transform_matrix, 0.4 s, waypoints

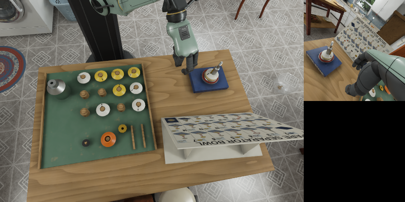R 468 380 160, 0 1 -100, 96 28 1, 67, tips 20 13 149, 30 99 150, 8 100 150, -13 49 79. Base. Camera 821 172 707, -34 11 -94, 15 99 6
matrix: -0.280 0.960 0.004 0.468 0.960 0.280 0.012 0.380 0.011 0.008 -1.000 0.160; gripper: 0.067; thumb: 0.020 0.013 0.149; index: 0.030 0.099 0.150; middle: 0.008 0.100 0.150; ring: -0.013 0.049 0.079
base: 0.000 0.000 0.000

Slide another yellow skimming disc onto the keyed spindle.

matrix: 0.160 0.987 0.002 0.450 0.987 -0.160 -0.004 0.270 -0.004 0.003 -1.000 0.119; middle: 0.008 0.099 0.150
